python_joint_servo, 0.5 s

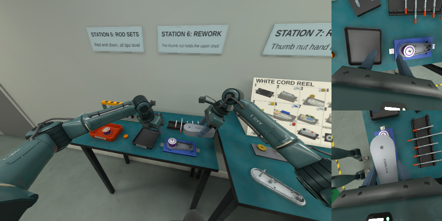R joints 66 22 -52 77 -101 93 -45, 543 -58 156, -1 44 -90, 100 2 0, 52. L joints 68 42 -69 96 67 -79 -145, 542 169 105, 29 -16 -94, -29 -95 7, 56. Torso joints 404. Base. Camera 116 19 530, 82 18 -55, 21 -98 0
right.servo_j([1.147, 0.375, -0.902, 1.345, -1.756, 1.618, -0.787])
right.gripper.move(0.052)
left.servo_j([1.179, 0.727, -1.207, 1.682, 1.168, -1.382, -2.535])
left.gripper.move(0.056)
torso.move(0.404)
base.move(0.000, 0.000, 0.000)

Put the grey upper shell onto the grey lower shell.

right.servo_j([1.103, 0.193, -1.005, 1.205, -1.858, 1.466, -0.768])
right.gripper.move(0.050)
left.servo_j([1.194, 0.853, -1.153, 1.477, 1.301, -1.516, -2.537])
